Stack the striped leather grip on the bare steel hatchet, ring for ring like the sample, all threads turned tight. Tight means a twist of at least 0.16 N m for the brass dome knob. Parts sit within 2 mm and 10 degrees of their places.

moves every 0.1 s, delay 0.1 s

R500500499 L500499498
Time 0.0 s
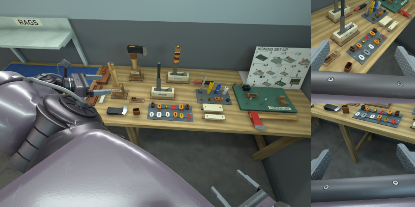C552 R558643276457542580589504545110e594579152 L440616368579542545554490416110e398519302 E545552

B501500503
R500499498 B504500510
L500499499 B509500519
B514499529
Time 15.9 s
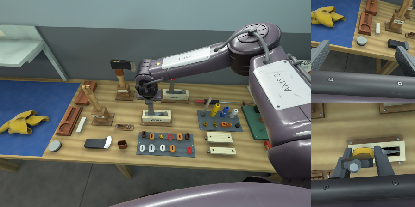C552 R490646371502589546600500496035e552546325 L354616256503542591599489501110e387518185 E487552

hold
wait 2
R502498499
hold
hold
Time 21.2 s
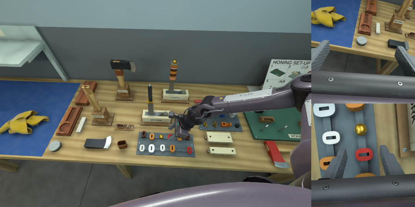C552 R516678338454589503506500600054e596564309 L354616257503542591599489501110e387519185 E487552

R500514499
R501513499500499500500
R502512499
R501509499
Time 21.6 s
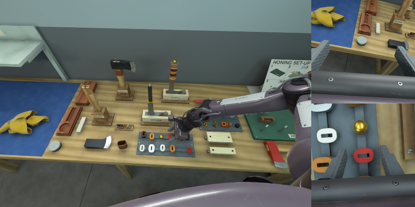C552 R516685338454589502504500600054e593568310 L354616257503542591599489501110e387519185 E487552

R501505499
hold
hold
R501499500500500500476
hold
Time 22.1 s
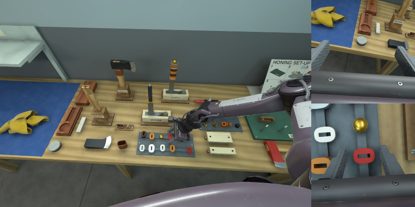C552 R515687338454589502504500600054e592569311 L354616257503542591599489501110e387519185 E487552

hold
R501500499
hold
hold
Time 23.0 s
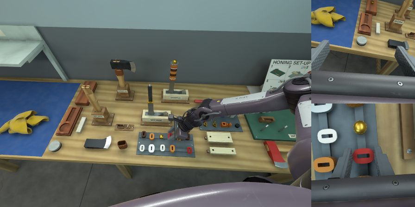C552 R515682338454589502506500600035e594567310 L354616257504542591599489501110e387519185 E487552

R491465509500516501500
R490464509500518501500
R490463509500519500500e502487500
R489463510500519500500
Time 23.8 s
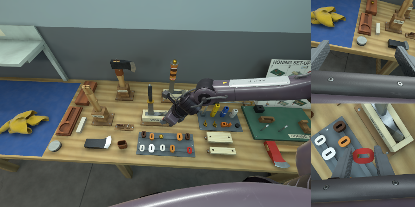C552 R506650346461589525555500584035e599556308 L354616257504542591599489501110e387519185 E487552

R490464509500519500500
R490464508500519500500
R491464508500519499500e477482514
R491464509500519499500e474481515
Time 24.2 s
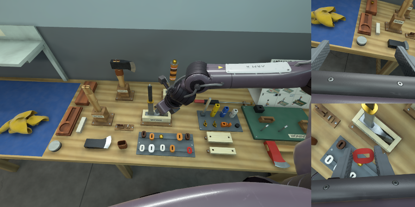C552 R501634350470588536577500564035e593551313 L354616257503542591599489501110e387519185 E487552

R491463509500519500500e474481513
R491465509500519500500e471480512
R491469511500519500500e468479511
R491474515500519500500e466472508
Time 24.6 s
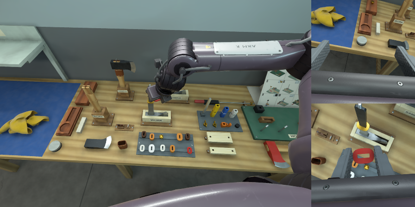C552 R497618354482589543592500540035e582543318 L354616257504542591599489501110e387519185 E487552

R491482520500519500500e465470505
R492490525500519500500e462473503
R493497526500517500500e463480502
R494501525501514500500e465486501
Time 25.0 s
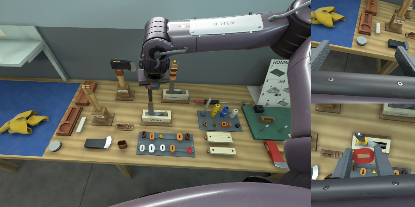C552 R493610362493589546599500515035e567530321 L354616257503542591599489501110e387519185 E487552

R497506517501509500500e476495501
R499510508500505501500e487503502
R501507502
hold
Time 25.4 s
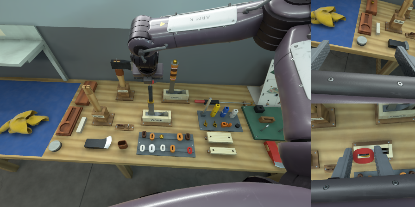C552 R491612371502589546600499496035e557527321 L354616256503542591599489501110e388518185 E487552

hold
hold
R501505499
R501510499500499500500
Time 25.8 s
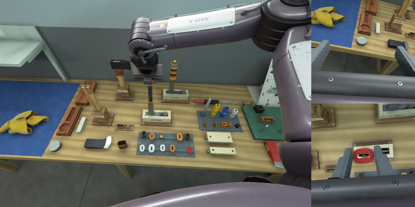C552 R490613372502589546600500496035e556528321 L354616256503542591599489501110e387519185 E487552

R501512499
R501513499
R502518499
R502524499
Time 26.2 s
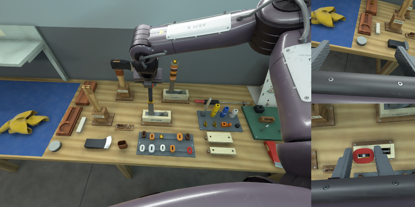C552 R490618372502589546600500496035e556530322 L354616256504542591599489501110e387519185 E487552

R501532499
R501536499
R501537499
R501535499
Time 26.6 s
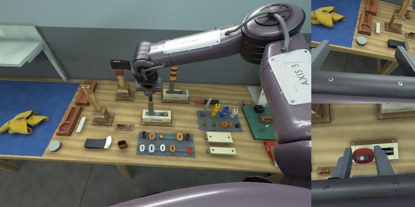C552 R490632372502589546600500496035e554538324 L354616256503542591599489501110e387519185 E487552

R501528499e491513502
R501518499e493508501
R501508499
hold
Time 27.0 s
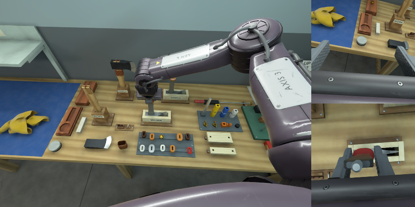C552 R490645372502589546600500496035e551544325 L354616256503542591599489501110e387519185 E487552

hold
hold
R501500499500500500513
hold
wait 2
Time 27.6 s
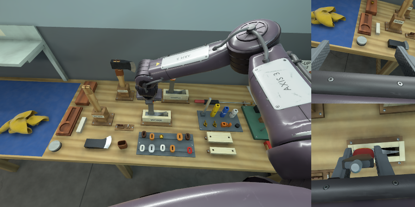C552 R490645372502589546600500496038e551544325 L354616257503542591599489501110e387519185 E487552

hold
hold
R501498494500499500500
R500497485500497500500
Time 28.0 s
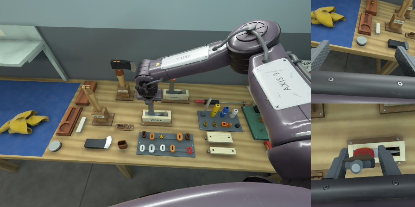C552 R490645371502589546600500497048e551544325 L354616256504542591599489501110e387519185 E487552

R499498476500493500500
R498499470500489500500
R497504471500486500506
R496509477500484501500
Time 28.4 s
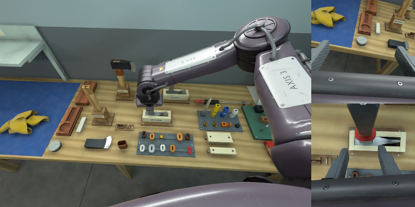C552 R489645361496589546600500510048e554543325 L354616256504542591599489501110e387519185 E487552

R496513482500482501500
R496515483500482500500
R496514483500482500500
R495513483500482500500e511509499
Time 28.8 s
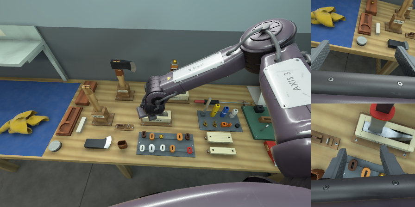C552 R487651353484589543593500536054e558544325 L354616257503542591599489501110e387519185 E487552

R496513483500482500500e513515500
R496514483500482501500e515517499
R496514483500482501500e515518498
R496514483500482500500e512517499
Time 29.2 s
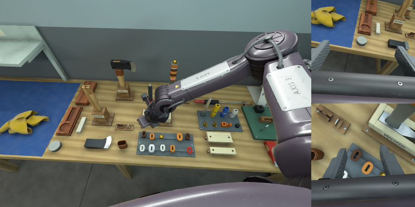C552 R484658345472589537580500560054e564549324 L354616257503542591599489501110e387518185 E487552

R495514483500482500500e508515498
R496514483500482500500e505512498
R496513483500482500500e505512498
R496514483500482500500e507517497
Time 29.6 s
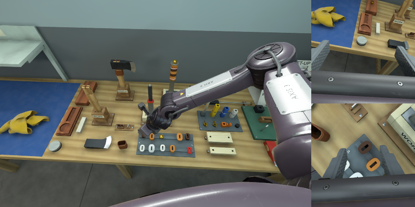C552 R482664338463589528560500580054e568556323 L354616257504542591599489501110e387519185 E487552

R497514483500482501500e506518496
R497513482500482501500e503514497
R497513482500482500500
R497513483500482500500
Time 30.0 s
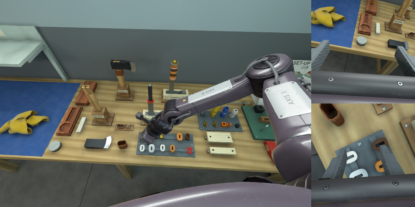C552 R480671330457589517536500593054e571563322 L354616257503542591599489501110e387519185 E487552

R497514483500482500500e497511499
R497513484500484500500e498513498
R499510486500487500500e497509499
R499506490500490500500e497508499
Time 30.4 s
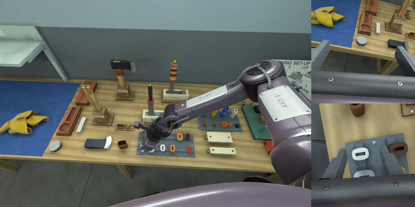C552 R478677323454589505511500599054e570567322 L354616257504542591599489501110e387519185 E487552

R500504494500494500500
hold
hold
hold
R501506500
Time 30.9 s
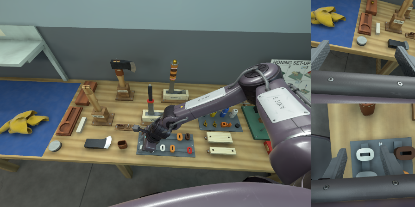C552 R478678322454589502503500600054e569569321 L354616257503542591599489501110e387519185 E487552

R501512501499501501500
R501514500
R501513500
R501511500
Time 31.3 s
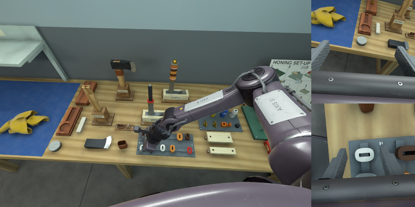C552 R478683322453589501504501600054e568572321 L354616257503542591599489501110e387519185 E487552

R501509500
R501505499
hold
hold
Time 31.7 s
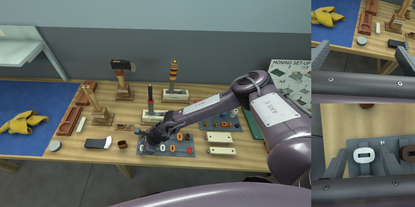C552 R478687322453589501504501600054e567574320 L354616257504542591599489501110e387519185 E487552

R501499500500501500476
hold
R501499499500500500500
hold
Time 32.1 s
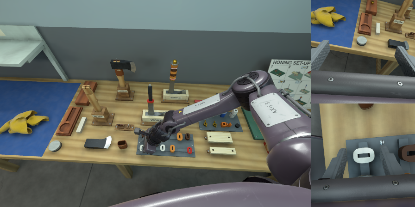C552 R478687322454589502505501600054e567574320 L354616257503542591599489501110e387519185 E487552

hold
hold
R501493500
R501482501500501500500
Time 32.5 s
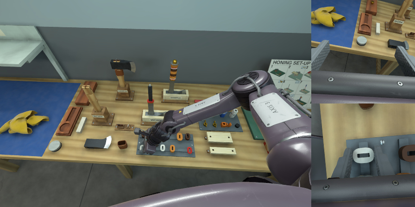C552 R478686322454589501505501600035e567574320 L354616257503542591599489501110e387519185 E487552

R501473504500504500500
R503469509500510500500
R504467513500514500500
R505465516500517500500
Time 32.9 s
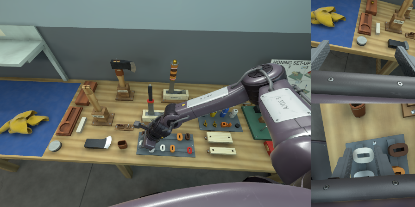C552 R478676324454589505512501599035e571569321 L354616257504542591599489501110e387519185 E487552

R505463517500519500500
R505464517500519500500
R505464518500519500500e503482501
R506464517500518500500
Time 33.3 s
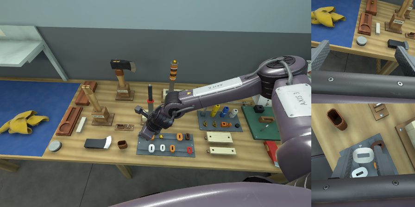C552 R480658333458589519543501590035e577562320 L354616257504542591599489501110e387519185 E487552

R506463517500518500500
R506463517500519500500
R506464517500519499500
R506464517500519499500
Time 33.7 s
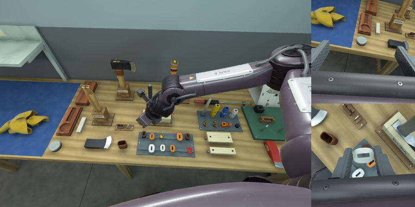C552 R482642341465589530567501575035e578555321 L354616257504542591599489501110e387519185 E487552

R506463517500519500500
R506464516500519500500
R506464516500519500500
R507464517500519500500e486478502
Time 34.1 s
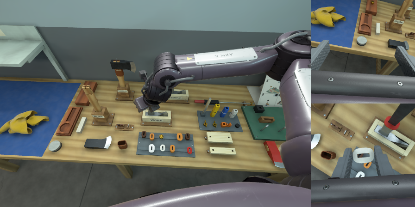C552 R485626348475589539585501552035e575548322 L354616257503542591599489501110e387519185 E487552

R507466518500519500500e484473501
R507471519500519500500e481472500
R507478522500519499500e480469498
R508486526500519499500e477471497
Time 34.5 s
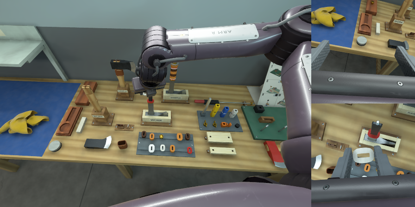C552 R487612357487589544597501525035e569537322 L354616257503542591599489501110e387519185 E487552

R508493528501518500500e479481498
R507499527501516500500e481492500
R506504521500512500500e483496501
R505509512500507500500e487498501
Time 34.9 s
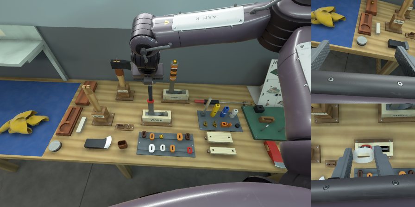C552 R490610369500589546600500499035e560528321 L354616257503542591599489501110e387519185 E487552

R503509505e492501501
hold
hold
hold
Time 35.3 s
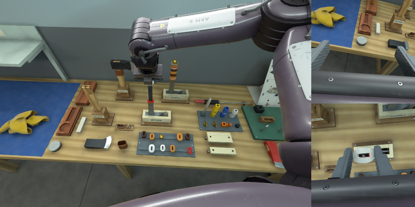C552 R491613372502589546600500495035e557528321 L354616256503542591599489501110e387519185 E487552

hold
R501505499500501500500
R501510498
R501512498
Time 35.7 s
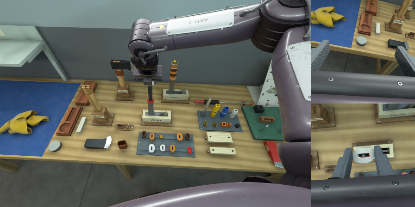C552 R491615372502589546600500495035e556528321 L354616256503542591599489501110e387519185 E487552

R501513498
R501517499
R502521499
R501530499
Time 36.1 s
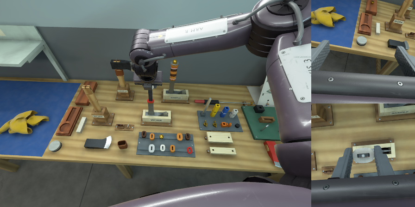C552 R490622371503589546600500495035e555531323 L354616256503542591599489501110e387519185 E487552

R501536499
R501537499
R501534499
R501527499e491513502
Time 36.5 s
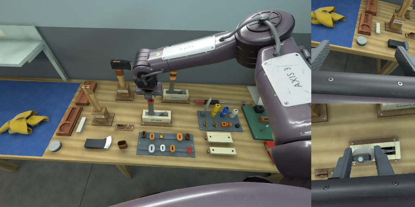C552 R490638371503589546600500495035e553540324 L354616256503542591599489501110e387519185 E487552

R501519499
R501509499
hold
hold
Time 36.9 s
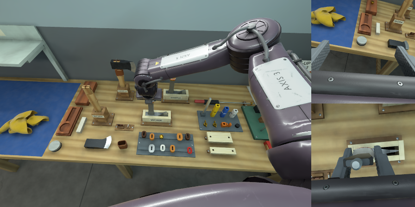C552 R491644372503589546600500495035e551544325 L354616256503542591599489501110e387519185 E487552

hold
R501500499500500501513
hold
hold
